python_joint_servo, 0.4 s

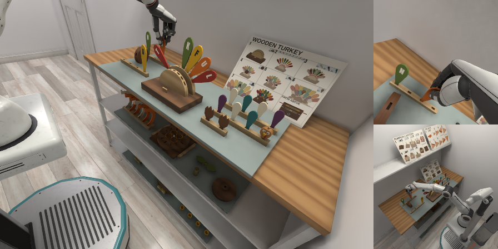R joints -25 39 69 -27 39 16, 794 332 1012, 6 1 -100, 98 19 6, 1, tips 22 56 177, 30 79 178, 6 77 178, -14 57 94, -31 56 85. Torso joints 514. Base. Camera 219 -557 1297, 54 54 -65, 77 -62 12
arm.servo_j([-0.444, 0.676, 1.209, -0.472, 0.680, 0.273])
arm.gripper.move(0.001)
arm.move_thumb(0.022, 0.056, 0.177)
arm.move_index(0.030, 0.079, 0.178)
arm.move_middle(0.006, 0.077, 0.178)
arm.move_ring(-0.014, 0.057, 0.094)
arm.move_little(-0.031, 0.056, 0.085)
torso.move(0.514)
base.move(0.000, 0.000, 0.000)

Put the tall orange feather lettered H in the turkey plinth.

arm.servo_j([-0.444, 0.653, 1.151, -0.481, 0.776, 0.212])
arm.gripper.move(0.000)
arm.move_thumb(0.022, 0.072, 0.172)
arm.move_index(0.029, 0.069, 0.174)
arm.move_middle(0.006, 0.070, 0.175)
arm.move_little(-0.030, 0.056, 0.085)
